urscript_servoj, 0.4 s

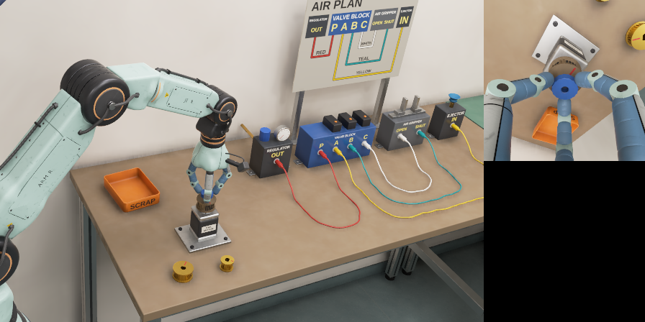R joints -14 30 80 -2 62 -167, 539 139 1017, 0 1 -100, -100 -4 0, 29, tips 0 -23 146, 20 11 147, -19 11 146. Torso joints 274. Base. Camera -137 -1049 2031, 45 70 -55, 87 -48 11
servoj([-0.2507, 0.5153, 1.4020, -0.0328, 1.0841, -2.9210])
rq_move(203)
set_thumb([0.000, -0.023, 0.146])
set_index([0.020, 0.011, 0.147])
set_middle([-0.019, 0.011, 0.146])
set_torso([0.274])
set_base([0.000, 0.000, 0.0000])

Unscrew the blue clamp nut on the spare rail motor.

servoj([-0.2497, 0.5156, 1.4020, -0.0316, 1.0837, -2.9194])
rq_move(177)
set_thumb([0.000, -0.030, 0.146])
set_index([0.026, 0.015, 0.146])
set_middle([-0.026, 0.014, 0.146])
